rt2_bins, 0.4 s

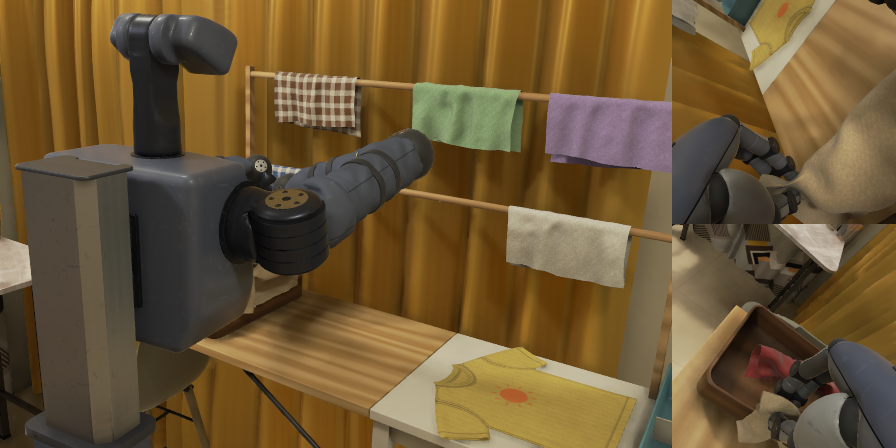R 446 108 162, 0 -1 -100, 11 99 -1, 0, tips 15 42 122, 23 58 125, 6 57 124, -10 43 56, -22 42 51. L 637 85 161, 26 -3 -97, 11 99 0, 0, tips 17 -43 122, 24 -57 125, 6 -54 123, -10 -43 56, -22 -42 51. Base. Camera -715 -689 680, 86 43 -28, 46 -89 4

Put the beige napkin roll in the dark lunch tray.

0 129 151 122 128 128 128 255 128 128 128 128 128 128 128 128 128 128 128 128 128 128 128 129 152 122 128 128 128 255 128 128 128 128 128 128 128 128 128 128 128 128 128 128 128 128 128 128
